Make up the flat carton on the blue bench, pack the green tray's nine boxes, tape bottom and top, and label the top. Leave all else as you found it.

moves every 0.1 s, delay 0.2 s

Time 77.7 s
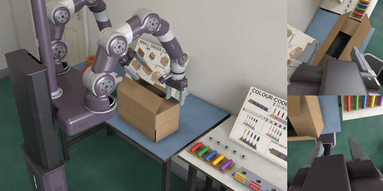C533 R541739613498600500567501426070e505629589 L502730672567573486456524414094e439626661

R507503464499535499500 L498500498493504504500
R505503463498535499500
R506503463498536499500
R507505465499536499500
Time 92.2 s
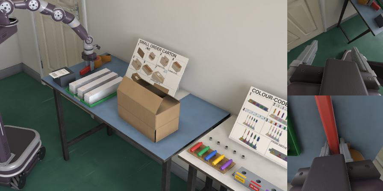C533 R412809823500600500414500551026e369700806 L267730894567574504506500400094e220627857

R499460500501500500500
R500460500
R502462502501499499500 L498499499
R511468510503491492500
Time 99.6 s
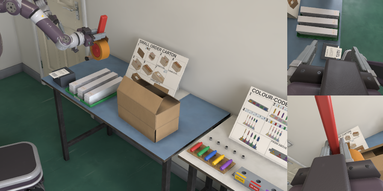C533 R452684694575506566561531427026e356639670 L370730784543575449423500436094e314627799

B516475500
B520469500
B523464500
B527458500
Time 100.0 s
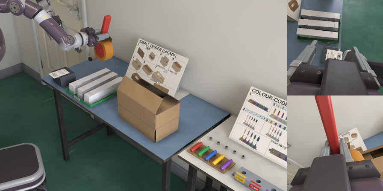C533 R459683690575507566561531427026e362640666 L377730779543574449423500436094e321627795

B530454500
B532449500
B534446499
B536443499
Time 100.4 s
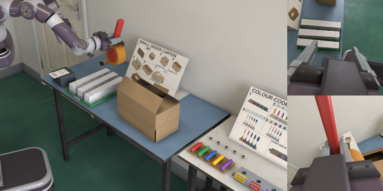C533 R476683677575506566561531427026e379639654 L394730767543574449423500436094e338627783

B538441500
B539439500
B539439500
B538440500
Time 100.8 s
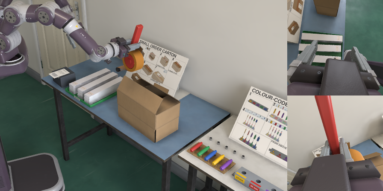C533 R499684660575507566561531427026e402639637 L417730750543575449423500436094e361627766

B537441499
B537443499
B535445500
B533448500
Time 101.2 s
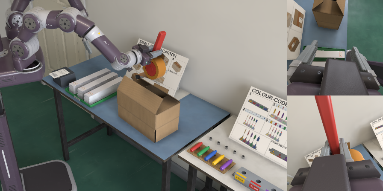C533 R528684639575507566561531427026e433639614 L445730729543575449423500436094e392627743

B530452500
B528456500
B525462500
B521468499
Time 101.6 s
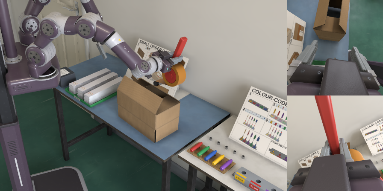C533 R546684626575507566561531427026e448639603 L464730716542575449423500436094e407627732

B516474499
B513480500
B508487500
B504494500
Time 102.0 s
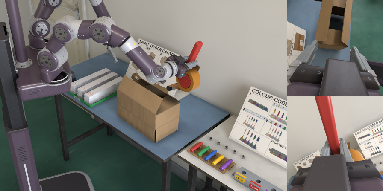C533 R560684615575507566561531427026e462639593 L478730706542575449423500436094e421627722

hold
hold
hold
hold
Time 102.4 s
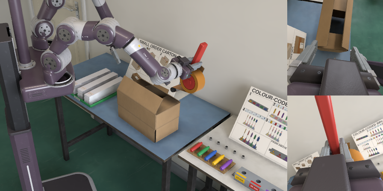C533 R564684613575506566561531427026e466639590 L481730703542575449423500436094e425627720

L500499499
hold
hold
hold
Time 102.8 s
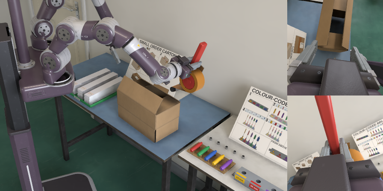C533 R563684613575507566561531427026e466639590 L481730703542575449423500436094e425627720

R497499501 L498500501
R498505501e501508500 L498506501e501508500
R499513500e501516500 L499514500e501516500
R499519501e501521500 L499521500e501522500
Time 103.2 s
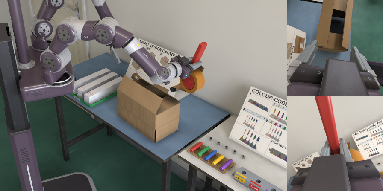C533 R563684613575507566561531427026e466639590 L481730703543575449423500436094e425627720

R498519501e501522500 L499521500e501522500
R498517501e500521500 L498518501e500520500
R498508500e500513500 L498510501e499513500
hold
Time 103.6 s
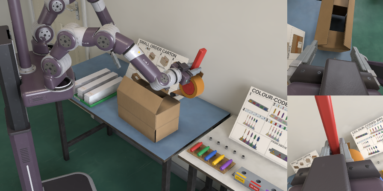C533 R563692613575507566561531427026e466647590 L482738703542575449423500436094e425635720

hold
R498498501
hold
hold
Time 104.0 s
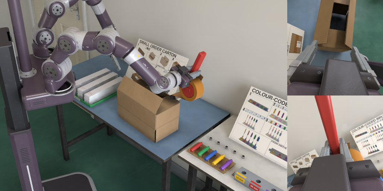C533 R563695613575506566561531427026e466650590 L481741703543575449423500436094e425638719

R499519507500499500500 L496500504500499500500
R500536513 L495500507500498500500
R500528510500499500500 L496500506
R499508504
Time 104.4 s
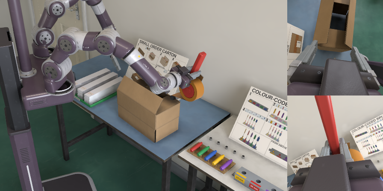C533 R564701615575507566562531428026e469656591 L481741704543575449424500435094e424638720

hold
hold
hold
hold
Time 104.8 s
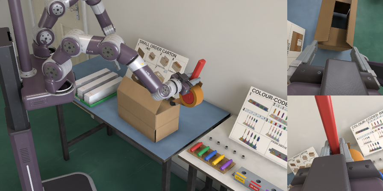C533 R564706617574507567562531428026e470657591 L481741705543575450424500435094e424638721

L500500501
R499498500
L499499500
hold
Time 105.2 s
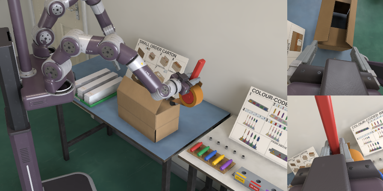C533 R564706617574507567562531428026e470657591 L481741705543575450424500435094e424638721

hold
hold
R504514494506501503500 L509502489495500496500
R510530487513502506500 L519506477491501492500
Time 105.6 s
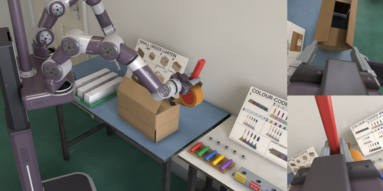C533 R564706616574507567562531428026e470657591 L481741705543575450424500435094e424638720

R512539483515503507500 L523508472490501491500
R512539483514503508500 L521509475492500492500
R508540486513503508500 L511515485495500495500
R504540490512502508500 L502520494497500497500
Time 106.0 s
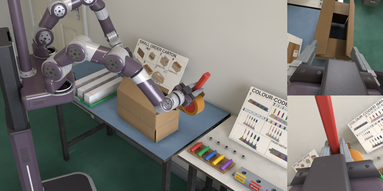C533 R569719611575501566557548433026e475670588 L489744696549564441423500436094e430645719

R503540492510501509500 L498523500
R504541493510501509500 L498525501
R501536497507501507500 L498526501
R497528502504501504500 L498526500
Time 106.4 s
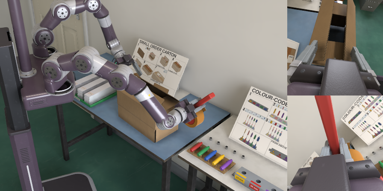C533 R572737606576500565549565442026e479688584 L491753693551560438423500436094e435654720

R493519507 L498523500
R490513511 L497520501
R489506513 L497514501
R489502513
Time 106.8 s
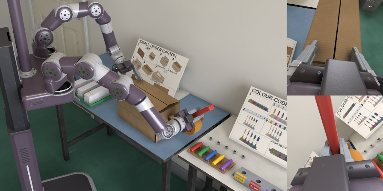C533 R571749607577500564546570445026e479701584 L491761693552559438423500436094e438662721

R493498509 L498508500
R496498504
hold
R498499503502499502500
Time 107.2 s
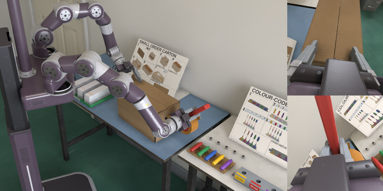C533 R568750611577500564546569444026e479699586 L491762693552559438423500436094e438664722

hold
hold
R497491503
R497484503
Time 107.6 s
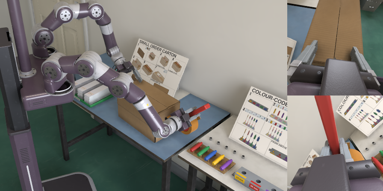C533 R568750611577500564546569445026e479699586 L491762693552558438423500436094e438664722

R497479504
R497480504
R498480504
R497480505
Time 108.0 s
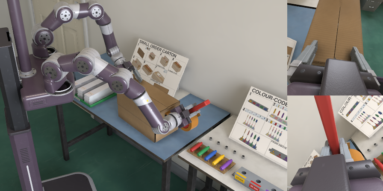C533 R567743611577500564546569444026e479692587 L491762693552558438423500436094e438664722

R496479506501500500500
R495479507499500498500
R494478508498499498500
R494479508498499498500
